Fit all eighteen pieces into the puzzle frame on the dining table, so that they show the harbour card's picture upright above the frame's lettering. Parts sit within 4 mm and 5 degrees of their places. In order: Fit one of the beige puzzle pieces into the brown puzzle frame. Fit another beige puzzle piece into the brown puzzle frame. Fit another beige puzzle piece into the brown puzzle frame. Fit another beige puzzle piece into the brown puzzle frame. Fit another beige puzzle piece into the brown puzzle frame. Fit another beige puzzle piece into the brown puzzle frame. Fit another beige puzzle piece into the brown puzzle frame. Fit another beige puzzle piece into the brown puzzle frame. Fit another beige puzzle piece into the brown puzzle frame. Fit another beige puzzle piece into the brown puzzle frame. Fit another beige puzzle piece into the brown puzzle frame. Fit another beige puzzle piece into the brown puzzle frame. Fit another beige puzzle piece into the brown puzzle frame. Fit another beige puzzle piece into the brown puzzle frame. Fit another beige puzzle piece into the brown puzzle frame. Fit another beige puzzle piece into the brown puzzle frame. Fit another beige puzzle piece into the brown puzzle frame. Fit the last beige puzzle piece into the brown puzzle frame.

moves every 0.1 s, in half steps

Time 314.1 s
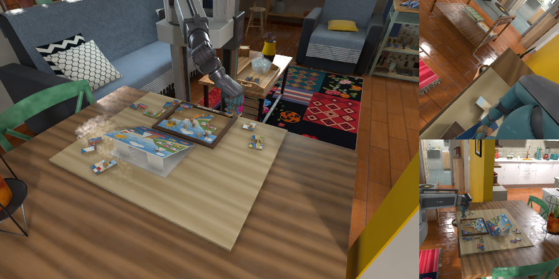C539 R519627460500600499594499466000t516539622i518562622m506536587r491531578l481532570e489571492

R447506530504450501500
R462510522504464501500
R479520512504480501500
R492530506
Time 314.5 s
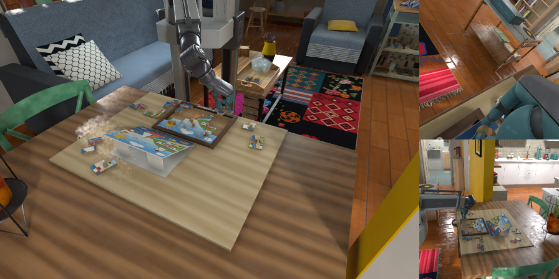C539 R510629465501600500600499493000t516539622i518562622m506536587r491531578l481532570e481573489

R499532502501498503500
R502526501
hold
R502506501500500500500
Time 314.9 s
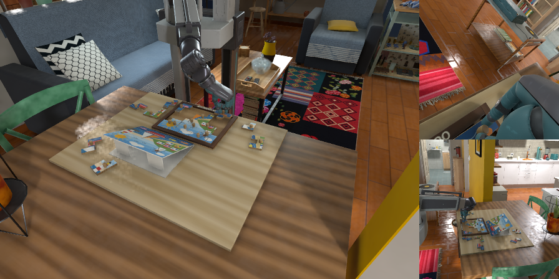C539 R509633465500600500600500494000t516539622i518562622m506536587r491531578l481532570e481576488

hold
hold
R504502501
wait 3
R504504501500492500500
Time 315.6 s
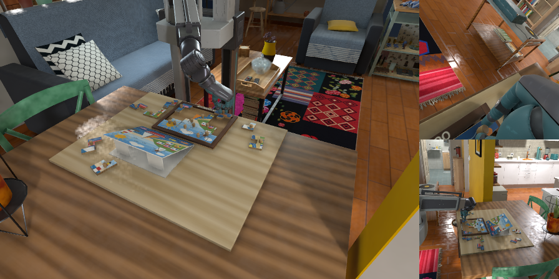C539 R510634465500600500600500494000t516539622i518562622m506536587r491531578l481532570e481576488

R506506502499486497500
R506508502
R504508501
R502510501
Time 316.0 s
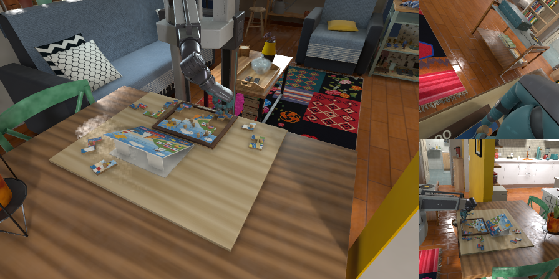C539 R510635465502600500600498500000t516539622i518562622m506536587r491531578l481532570e481578487

R502512501
R504510501
R506508502
R504508501
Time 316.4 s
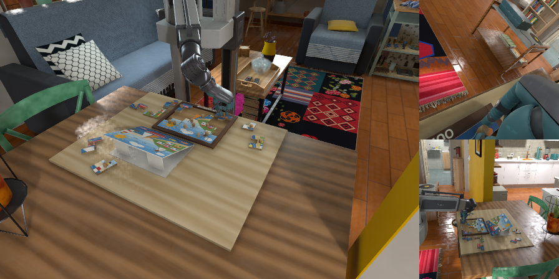C539 R510636465502600500600498500000t516539622i518562622m506536587r491531578l481532570e481579487

hold
R502504501
hold
hold
